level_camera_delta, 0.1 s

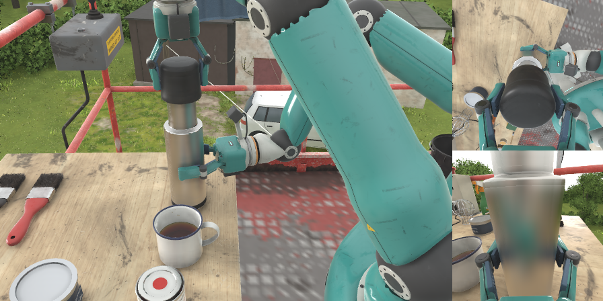R -98 455 664, -96 0 -27, -27 0 96, 72. L -85 280 668, 0 100 0, 98 0 22, 72. Camera 562, 0 54 84, 100 1 0

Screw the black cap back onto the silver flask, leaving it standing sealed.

R500499500500500500491 L500505500500500500491
